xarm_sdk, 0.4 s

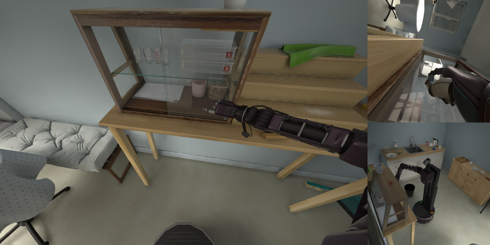R 577 -149 1099, 89 16 -42, -6 97 24, 0, tips 27 65 79, 24 93 102, 5 34 54, -9 32 50, -18 32 46. Base. Head 0 45. Camera 133 -3 1449, 71 0 -71, 0 -100 0
arm.set_servo_cartesian([577.4, -149.1, 1098.9, 150.8, 60.9, 157.6])
arm.set_gripper_position(0)
arm.move_thumb(27.1, 65.5, 79.3)
arm.move_index(24.5, 92.6, 101.6)
arm.move_middle(4.7, 33.9, 53.9)
arm.move_ring(-8.7, 31.6, 49.5)
arm.move_little(-18.4, 31.8, 45.5)
base.move(0.0, 0.0, 0.0)
head.move(-0.1, 44.9)

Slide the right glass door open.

arm.set_servo_cartesian([594.6, -150.1, 1099.9, 150.8, 60.9, 157.6])
arm.move_thumb(27.1, 65.4, 79.3)
arm.move_index(24.4, 93.2, 101.4)
arm.move_middle(4.7, 33.7, 54.2)
arm.move_little(-18.2, 31.9, 45.5)
base.move(0.1, 0.0, 0.0)
